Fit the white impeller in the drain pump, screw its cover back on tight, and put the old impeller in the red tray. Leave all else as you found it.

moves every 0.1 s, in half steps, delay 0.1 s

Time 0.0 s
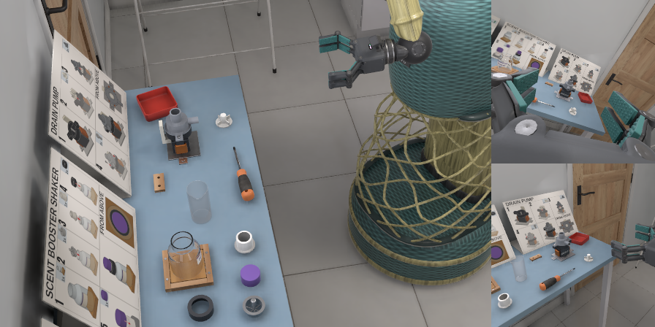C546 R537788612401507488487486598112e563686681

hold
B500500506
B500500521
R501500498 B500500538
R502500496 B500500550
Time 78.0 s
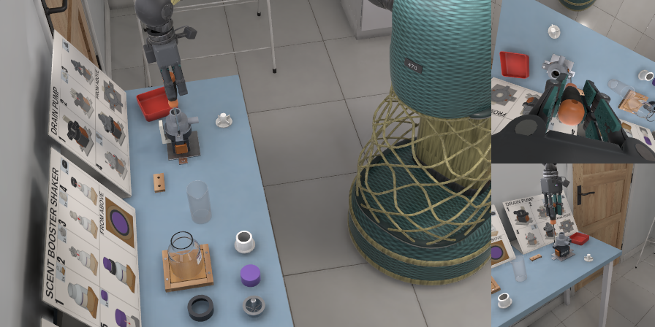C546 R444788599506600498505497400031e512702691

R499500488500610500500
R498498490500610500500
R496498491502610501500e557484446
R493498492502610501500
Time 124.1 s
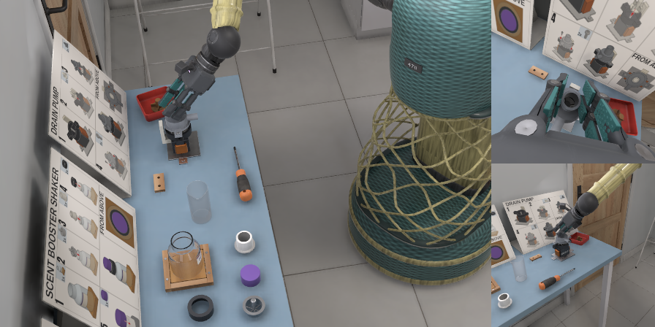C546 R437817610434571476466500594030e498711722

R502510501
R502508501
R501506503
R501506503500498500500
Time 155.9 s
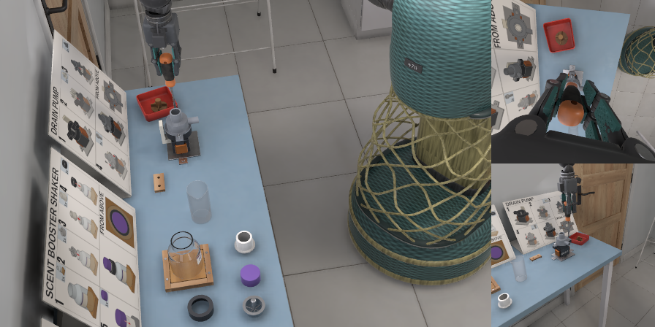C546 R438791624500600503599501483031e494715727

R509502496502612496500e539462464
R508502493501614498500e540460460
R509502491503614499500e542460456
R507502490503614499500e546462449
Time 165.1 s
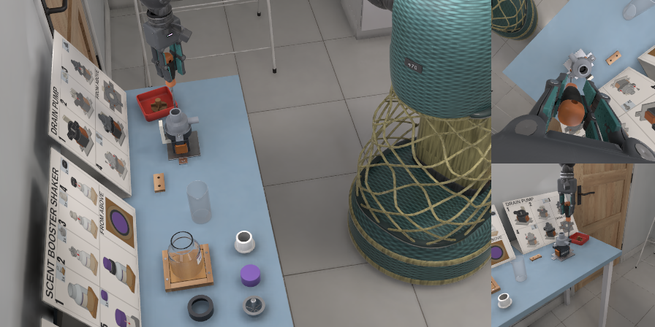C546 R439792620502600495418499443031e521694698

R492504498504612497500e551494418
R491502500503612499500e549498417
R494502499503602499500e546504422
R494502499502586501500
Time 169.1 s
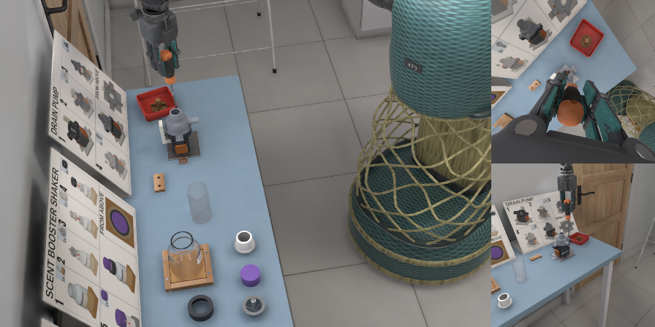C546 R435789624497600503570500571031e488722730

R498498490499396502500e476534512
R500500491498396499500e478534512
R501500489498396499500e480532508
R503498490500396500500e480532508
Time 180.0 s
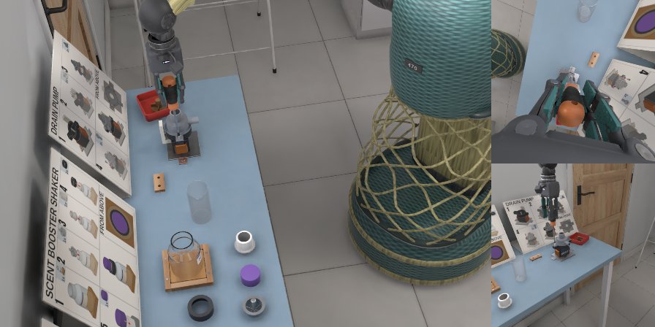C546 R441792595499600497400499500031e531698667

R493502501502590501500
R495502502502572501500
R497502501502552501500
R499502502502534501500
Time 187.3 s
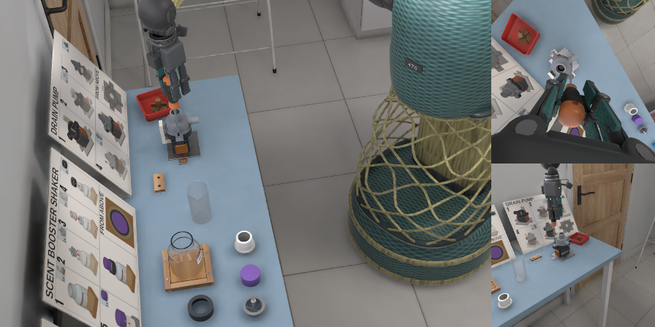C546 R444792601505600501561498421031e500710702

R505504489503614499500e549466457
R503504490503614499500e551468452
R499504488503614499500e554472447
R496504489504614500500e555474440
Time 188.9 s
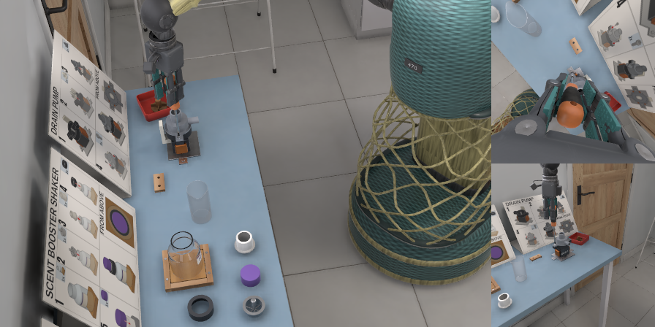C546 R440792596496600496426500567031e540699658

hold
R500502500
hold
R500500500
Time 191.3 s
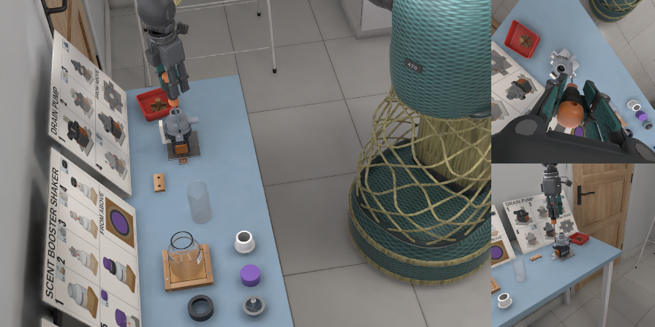C546 R443789601503600503572500431031e500709701

R490498502497390501500e464534527
R491500500497390501500e466534523
R490498497500390500500e468536519
R489500495500390500500e468536515
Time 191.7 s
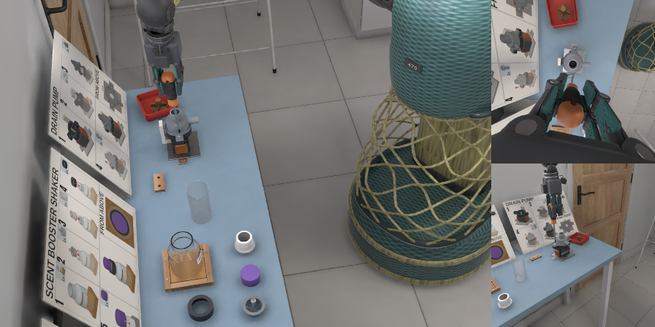C546 R440789602500600504600500508031e492717707

R491500491500390500500e470536514
R493500492497392501500
R496498491498394499500
R496498489500396500500
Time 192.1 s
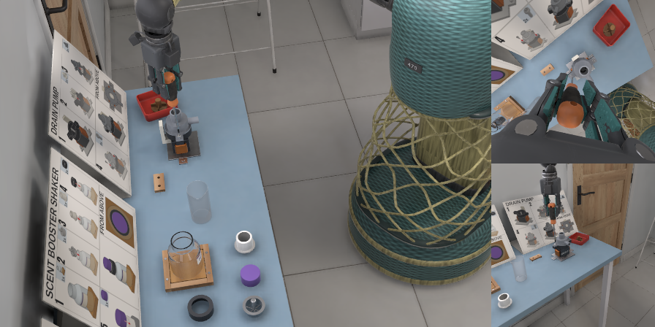C546 R438790600496600502553500585031e485726711

R500500487499396502500e476534508
R502500487497396501500e474536511
R503498490498394499500e478532509
R507498490498396499500e480530503
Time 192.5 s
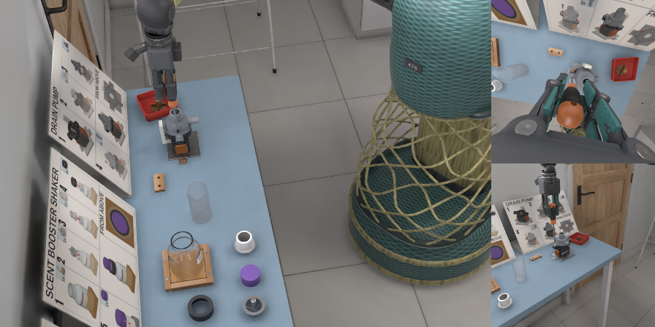C546 R438789598495600499485500599031e481732712

R509500491500408500500e485526503
R508500493500424500500e487522503
R506502496500448500500
R503504499500468500500
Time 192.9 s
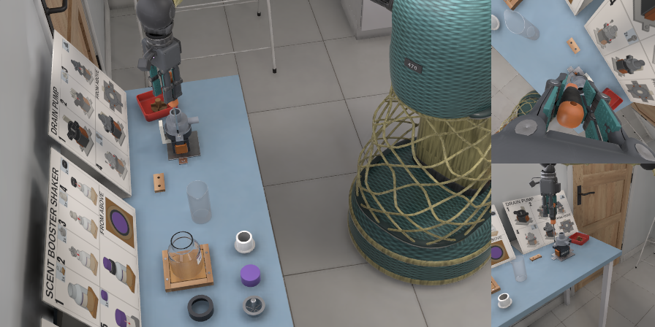C546 R439789596497600497425500566031e477737713

R503502499500484500500
R503502499
hold
R500500500500500500500
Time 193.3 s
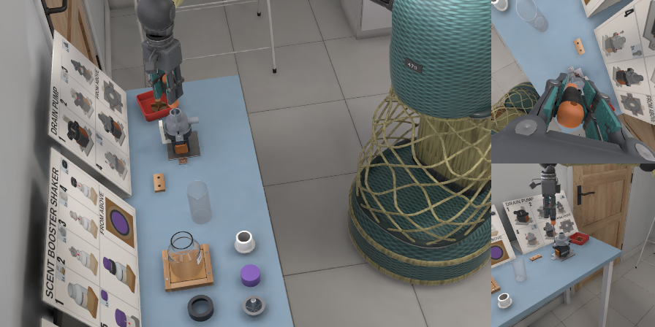C546 R439790596498600496416500554031e477739713

hold
hold
R503500499
R504504497
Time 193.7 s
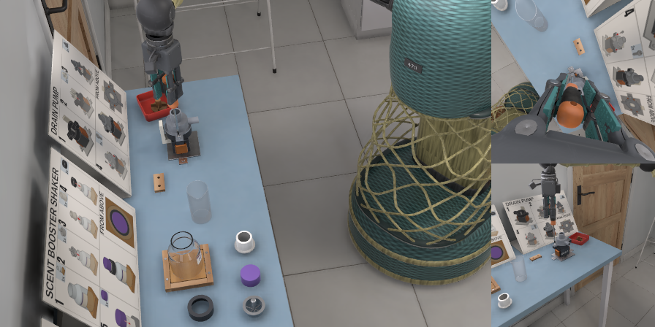C546 R439790596498600496416500554031e477739713

R501508498
R500510500500504500500
R499506502500528500500
R496504503500556500500
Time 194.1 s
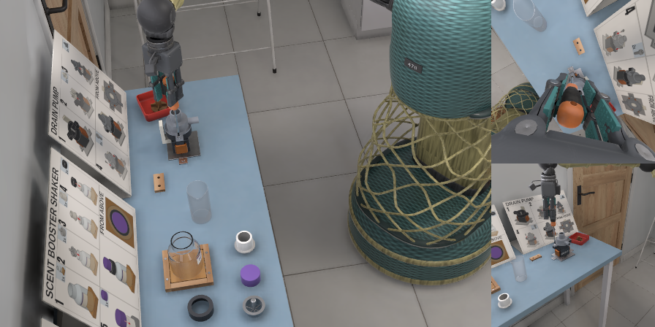C546 R439792596497600496418500558031e477739713

R496504504500580500500e510484498
R496504507500596500500
R497504510500602500500
R499504511503604499500e518472491
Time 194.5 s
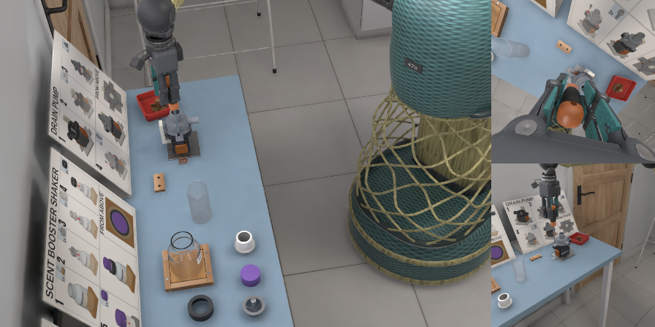C546 R438792598496600498468501595031e479735713

R502504510503604499500e519474489
R502504510503604499500e521470490
R504504511503606499500e522468487
R506504510503608499500e525466486
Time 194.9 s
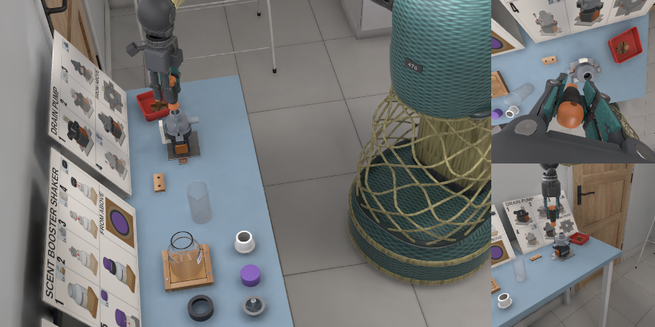C546 R438792600496600501545501589031e483728712

R509504509503608499500e526466484
R512504508505608498500e530466481
R512504506505608498500e530466477
R512504504504608497500e532466476
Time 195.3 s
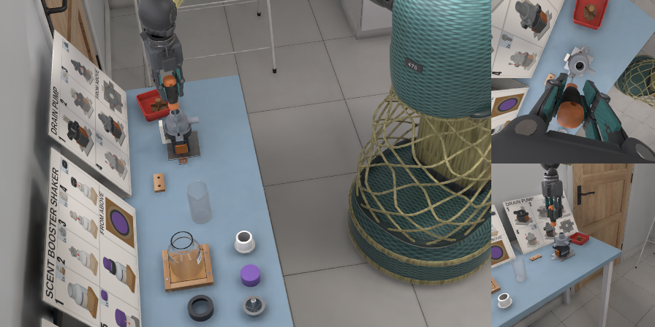C546 R440792602498600503599501517031e491719708

R513504502504610497500e533466474
R514504498504612497500e535466471
R513504496503612499500e539466468
R511504492503614499500e542466465
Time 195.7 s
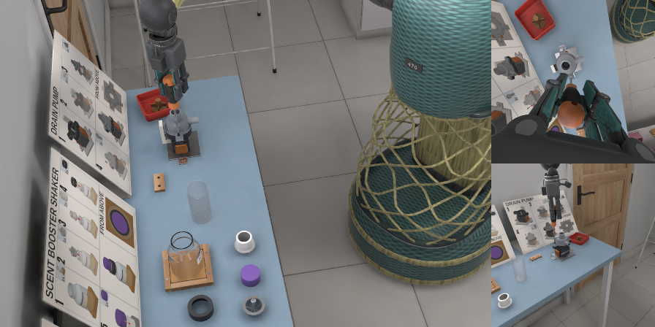C546 R443792602502600503584500446031e496713704

R509504491503616499500e545466460
R507504490503614499500e547468456
R505504489503614499500e549470453
R501504489503614499500e551472448
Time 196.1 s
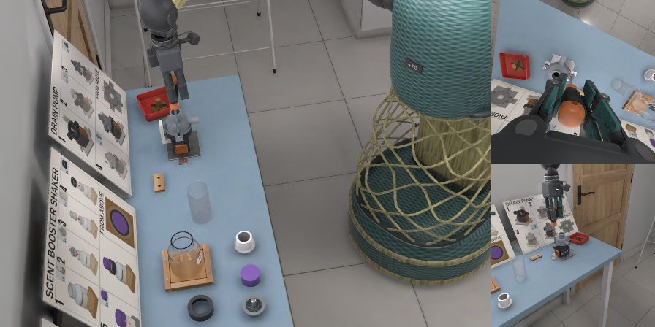C546 R445792599504600499502498400031e508704695

R499504488504614500500e552474441
R496504489505614498500
R496504491505616498500
R493504492503614499500e557486432
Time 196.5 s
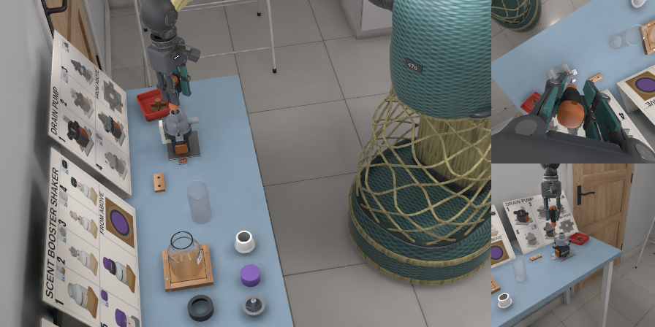C546 R444793597503600496433499426031e516700686

R492504494503614499500e552492432
R490504497504614497500e554498429
R491504500505612498500e553502426
R493504501504602500500
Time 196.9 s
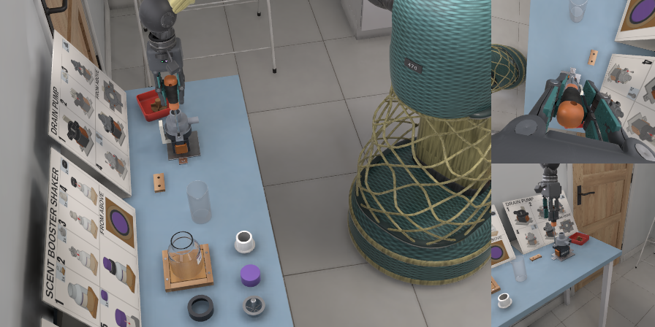C546 R441793596500600494400500504031e528697673

R493502501503588499500
R495502502503568499500
R497502501503548499500
R499502502502530501500
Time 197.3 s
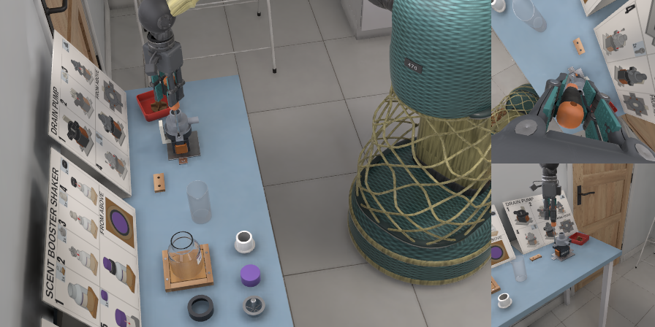C546 R440793596498600496420501560031e537699660

R502502501502514501500
R500502500
hold
hold
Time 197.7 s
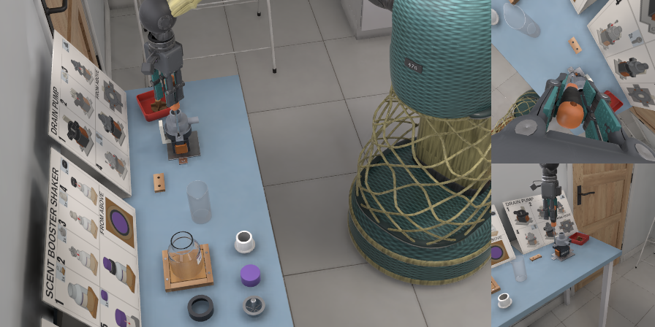C546 R440793596497600496426500568031e539699657

hold
R501494498501500498500
R499488497501496498500
R502484496501476498500
R504486496501452498500e477494533
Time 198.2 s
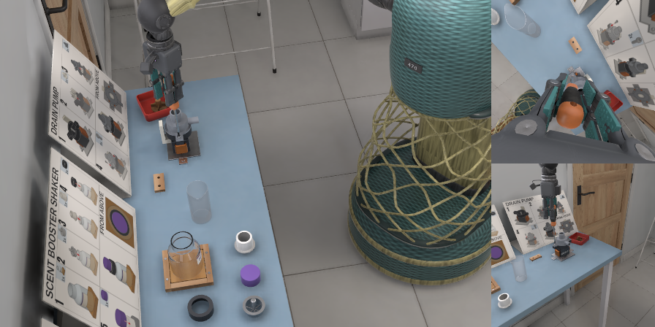C546 R439792596498600497426501567031e539700657

R508492497500424500500e466490550
R510498498498402499500e459492560
R512498499498392499500e452494563
R513496500498390499500e450498562
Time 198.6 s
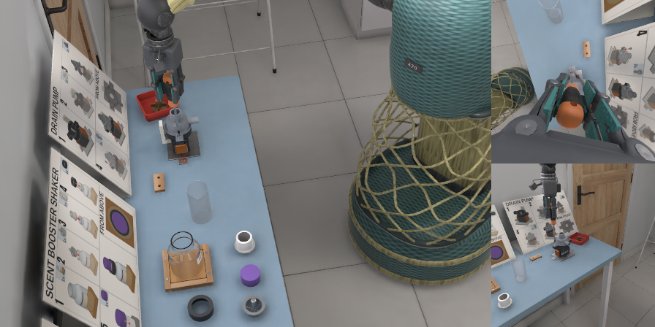C546 R441790596500600497402501519031e532698667

R513498505498390499500e450504562
R512500506500390500500e451508561
R509500509500392500500e450512558
R507500508498390499500e450516555
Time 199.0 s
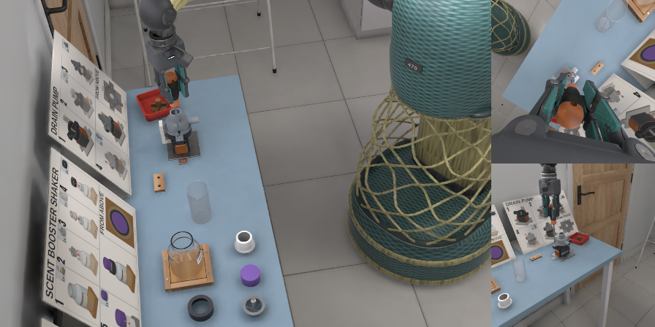C546 R444790596503600498428501431031e519699684

R505500512499390497500e451520553
R503498513500392500500e450522551
R501498512500392500500e451526549
R499500511500390500500e453528544
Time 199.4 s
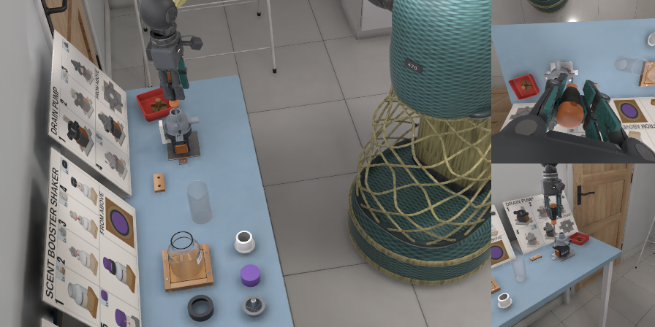C546 R444790599503600501503501400031e508704695

R495500511500390500500e455530540
R493500510498392499500e456532538
R492500507498390499500e458534535
R488500505500390500500e460536529
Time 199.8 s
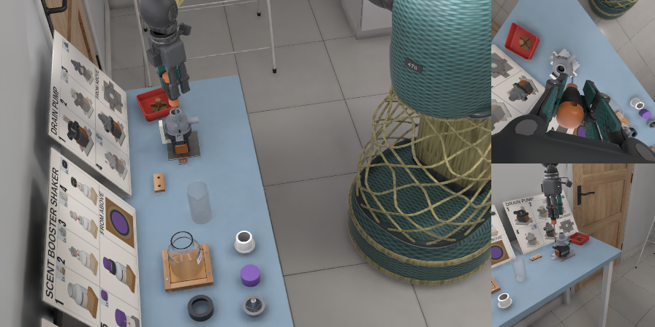C546 R443790601502600503569501428031e501709702

R487498503500390500500e462536526
R488500501498392499500e465536525
R490500497497392501500e467536521
R491500495499390502500e469538518
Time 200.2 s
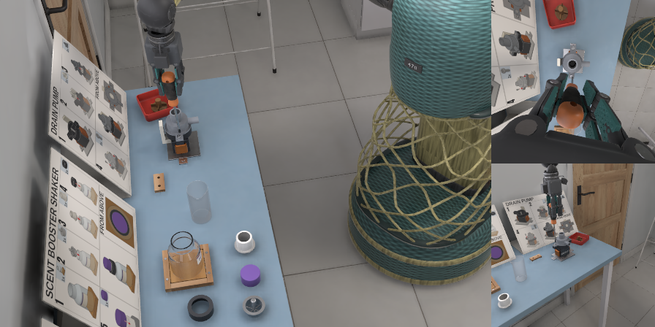C546 R441790602500600503600500503031e492717708

R490498493500392500500e470536514
R491500491498394499500e472534511
R495500488498396499500e475532510
R497500487500394500500e476534508
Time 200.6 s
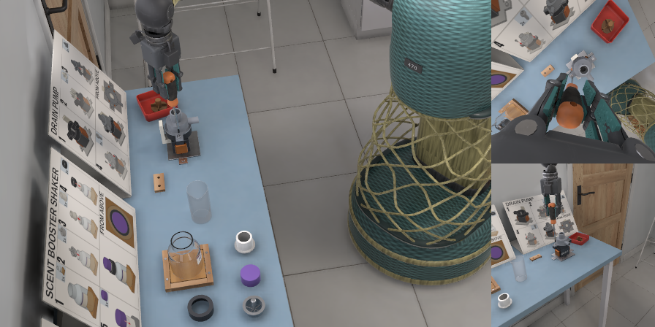C546 R438790601497600502566500575031e486725711

R499498488499394502500e478532507
R501498489498396499500e478532507
R504498488498396499500e480532503
R505500489498396499500e482530504
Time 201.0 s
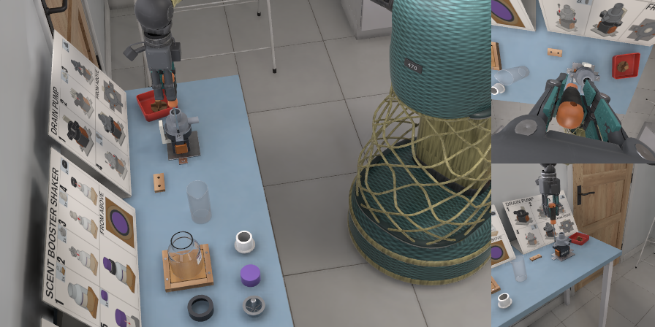C546 R438790598497600499491501600031e481732712

R507502490500406500500e483528503
R508498493500420500500e487522500
R507500495500440500500
R504502496498460499500
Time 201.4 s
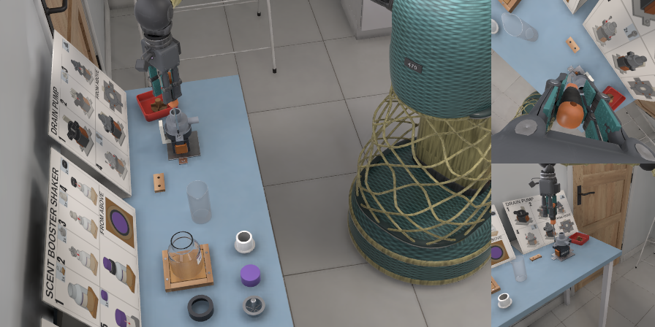C546 R439790596498600497428501570031e477738712

R504504497498478499500
hold
R502502501
hold
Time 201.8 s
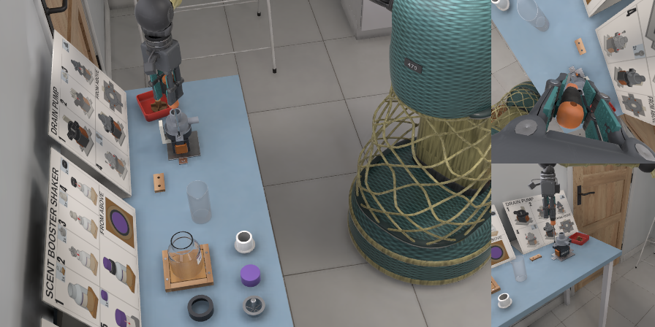C546 R439791596499600496416501554031e476740712

hold
hold
R500500500501500503500
R500504500
R503508499
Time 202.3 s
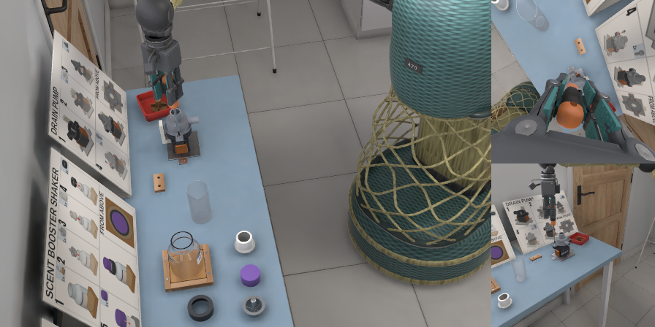C546 R439791596499600497416501554031e476739713

R500510500500504500500
R497506501500528500500
R496504503500556500500
R495504506500580500500e509484500
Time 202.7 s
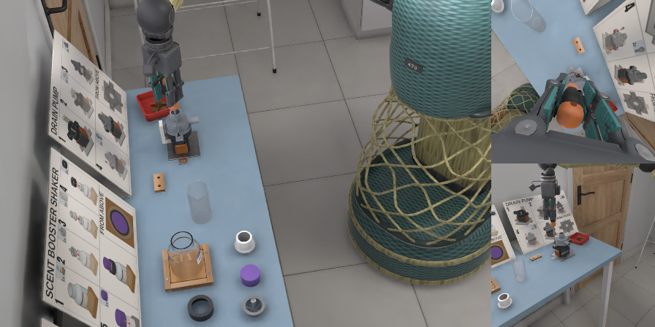C546 R439792596498600497421501562031e477739713

R495504509502596501500e512480499
R496504512503602499500e515474497
R499504511503604499500e519470494
R501504512502604501500e520470492
